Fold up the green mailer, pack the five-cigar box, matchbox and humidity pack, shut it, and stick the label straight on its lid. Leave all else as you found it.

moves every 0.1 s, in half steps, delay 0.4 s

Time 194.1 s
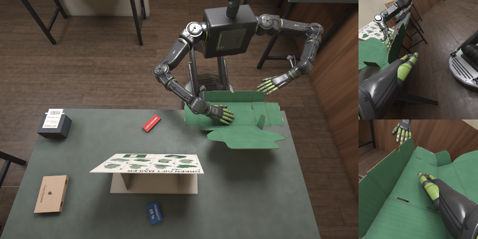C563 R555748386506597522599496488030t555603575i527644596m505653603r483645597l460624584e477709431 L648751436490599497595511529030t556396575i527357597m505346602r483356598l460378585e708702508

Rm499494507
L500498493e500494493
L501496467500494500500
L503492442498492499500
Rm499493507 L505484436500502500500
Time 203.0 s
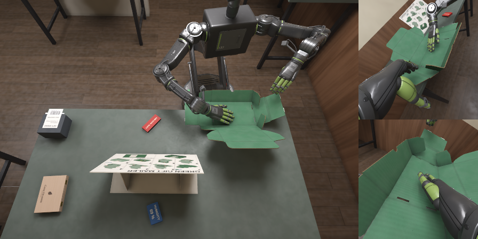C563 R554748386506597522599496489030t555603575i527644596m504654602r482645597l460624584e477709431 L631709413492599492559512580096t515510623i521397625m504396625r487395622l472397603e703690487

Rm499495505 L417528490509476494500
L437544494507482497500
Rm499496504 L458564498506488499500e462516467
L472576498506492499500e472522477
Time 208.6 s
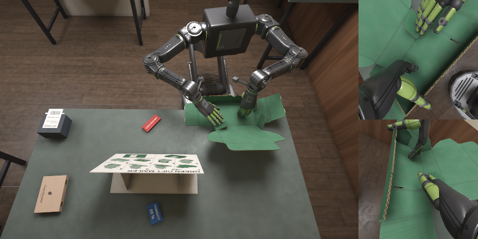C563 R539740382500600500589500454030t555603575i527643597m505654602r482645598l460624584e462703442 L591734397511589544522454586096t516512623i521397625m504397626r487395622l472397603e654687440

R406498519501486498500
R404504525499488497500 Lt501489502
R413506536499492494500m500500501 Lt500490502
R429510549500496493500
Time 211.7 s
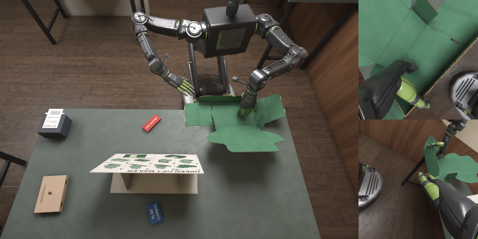C563 R500743428510599496594489467030t555603575i527643597m504653602r482644597l460624584e443683502 L591734397512590543521455587096t515509623i521397625m504397625r487395622l472397603e654687440

R552492465501494503500 Lt500497500
R535494451501490503500 Lm501476494
R515494438502486504500
R500494428503482507500r500499501
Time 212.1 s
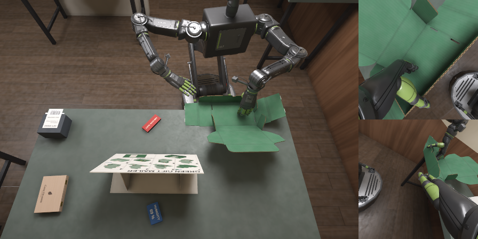C563 R505742426510599497594490468030t555603575i527643597m504653602r482644597l460624584e442684497 L591734397512590543521455587096t515509623i521397625m504397625r487395622l472397603e654687440

R498492424502478508500r500501500
R504492426501474510500 Lt500498501m501475494
R514490428501474510500r498501500
R525488430501474513500r498500500
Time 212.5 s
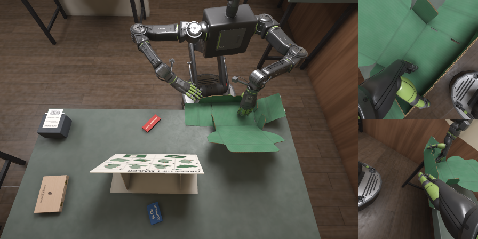C563 R510741416508600498597492476030t555603575i527643597m504653602r483644597l460624584e442689485 L591734397512590543521456587095t515507623i521397625m504397625r487395622l472397603e654687440

R539490437501478513500r498501499 Lt499498500
R553492449502484511500r498500499 Lt499498500m502475493
R563492467508488510500
R569492486515490510500m499501499r500501498e553502432
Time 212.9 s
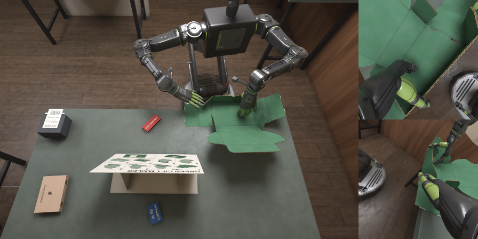C563 R511739401501600500600499495030t555603575i527643597m504653602r483645598l460624584e448698465 L591734397512590543521456587096t516508623i521397625m504397625r487395622l472397603e654687440

R569492505521492509500r501500499e548496443
R562492519522492507500m500502498r501500500
R539494517514496504500m500501499 Lt499498501
R509498504503500502500i501502498
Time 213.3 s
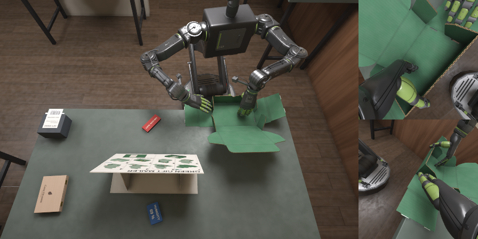C563 R523737392492600504599507507029t555603575i527643597m505652603r481645598l460624584e459702446 L591734397512590543521456587095t516507623i521397625m504396625r487395622l472397603e654687440

R468504486491504496500m500499501 Lm501475494
R438506478478510490500i502501498
R419496499477516484500i502502498
R415490527483520479500i501500500 Lt498497501m500475494
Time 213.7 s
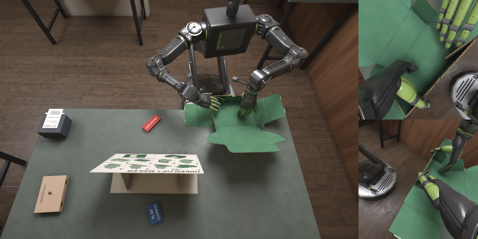C563 R533736396487598515599511513030t555603575i526643598m504654601r482645597l460624584e468702437 L591734397512590543521456587096t516508623i521397625m505397625r487395622l472397603e654687440

R412498545489524473500i499499501
R413514555493530471500i499498502
R414524560495536475500
R417530563496540478500
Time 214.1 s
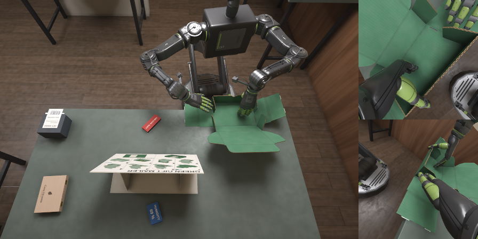C563 R519736394497600503600503503031t555603575i528645595m504653602r482645597l460624584e458702447 L591734397512590543521456587096t516509623i521397625m504396625r487395622l472397603e654687440

R420532562494542479500e490430630 Lm501476494
R425534558495542482500e502448616 Lt499496500
R442542548496536485500e506476588
R461552537496528488500e505504561 Lt500497500
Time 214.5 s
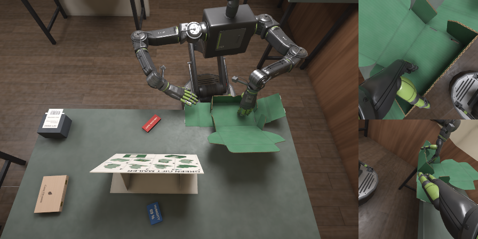C563 R500739406517598495596483479030t555603575i527643597m504653602r482645597l460624584e444693477 L591734397512590543521456587096t515510623i521397625m504396625r487395622l472397603e654687440

R487562520497518493500e501528532 Lm502476494
R506564506498512496500e498540511
R525554495499506497500e496536495
R538536487e496530485
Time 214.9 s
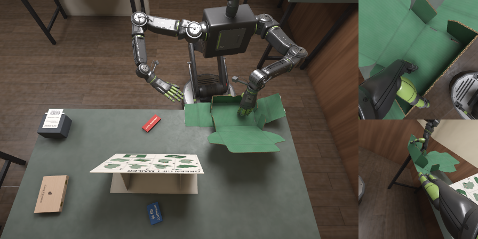C563 R485748418526595485583470454030t555603575i527643597m504653602r482645597l460624584e443682501 L591734397511590543521456587096t515507623i521397625m504396625r487395622l472397603e654687440

R549518480500502500500e496520481 Lm501476494
R552500480e498508482
R537476484
R521456487502498501500
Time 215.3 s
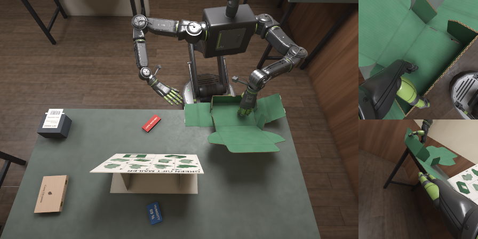C563 R487760419528594481578466448030t555603575i527643597m504653602r482645597l460624584e443689505 L591734397512590543521456587096t515507623i521397625m504396625r487395622l472397603e654687440

R510438485502496501500
R509428479502492501500m500501499
R516422479502488504500m499501498
R526420483504486505500
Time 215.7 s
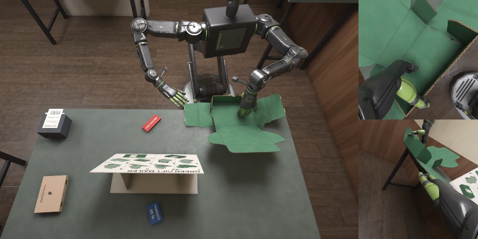C563 R497756416528594481578466448029t555603575i527643597m505653603r482645597l460624584e442690501 L591734397512590543521456587096t515507623i521397625m504396625r487395622l472397603e654687440

R538422487504484505500m499503497
R549426487504484505500m500503496
R559436487503484507500m500503497 Lm502478495
R565444486503484507500
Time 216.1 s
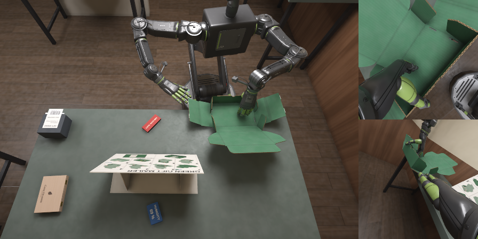C563 R499742413527595484582468453029t555603575i527643597m505651604r482645597l460624584e442689500 L591734397512590542521456587096t516508623i521397625m504395625r487395622l472397603e654687440

R572456486504484505500m501503497
R579466486504484505500m501503496
R585478485503484507500
R582488485501486506500m501502496
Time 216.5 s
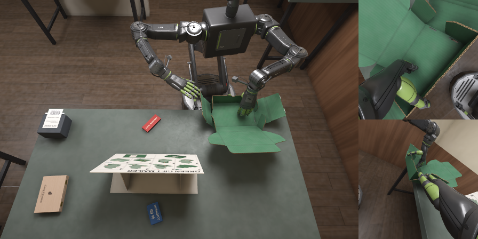C563 R512725411524597490589474464030t555603575i527643597m503654602r482645597l460624584e442690487 L591734397511590542521456587096t516508623i521397625m504395625r487395622l472397603e655687440

R553496490501490503500m501500499
R512500496500498500500m501499500 Lm501478495
R459506504499508497500m501500500 Lt498497501
R420514509499516494500m501499502
